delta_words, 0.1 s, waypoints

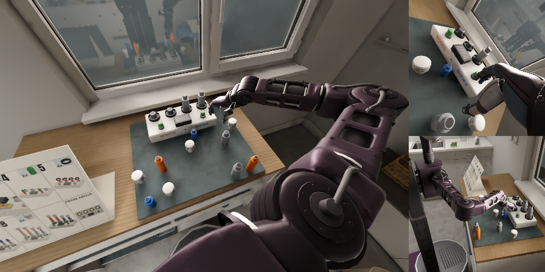R 59 436 440, 0 100 1, -69 -1 72, 59, tips 13 3 105, 20 75 106, 6 75 105, -8 34 55, -18 33 50. Base. Head -37 51. Camera 591, 0 79 61, 100 0 0

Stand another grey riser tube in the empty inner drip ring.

R right 35 down 23 near 29 cw 3 open 1t500500500i500501500m500501500r500500500l500500500 B500500500 E501500
